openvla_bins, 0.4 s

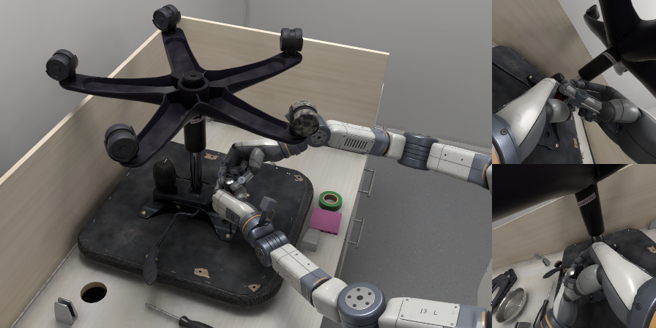R -36 42 1222, -51 83 -22, -82 -39 43, 10, tips 23 29 124, 16 64 125, 7 45 62, -10 43 56, -22 42 51. L -28 24 1292, 10 -66 75, 99 10 -5, 0, tips 16 -66 108, 21 -45 67, 5 -40 67, -11 -32 52, -20 -29 57. Camera 1033, 3 -77 -63

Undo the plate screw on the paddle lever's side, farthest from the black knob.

128 124 125 128 128 128 60 123 122 128 127 133 128 128 128 134 128 127 134 128 126 132 128 124 125 128 126 126 0 128 128 128 128 128 128 128 128 128 128 128 128 128 128 128
